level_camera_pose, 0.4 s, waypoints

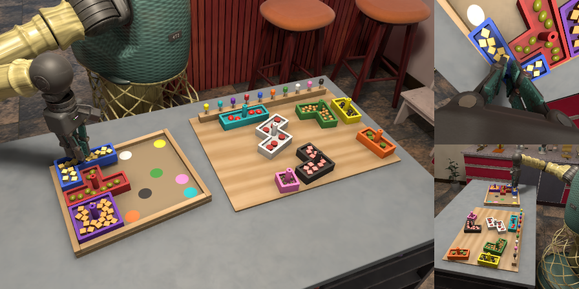R -349 661 668, -1 100 0, -35 -1 -93, 11. Base. Camera 748, 1 69 73, 100 -2 0
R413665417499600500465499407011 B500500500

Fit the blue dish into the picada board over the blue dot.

R413667417499600499465499406007
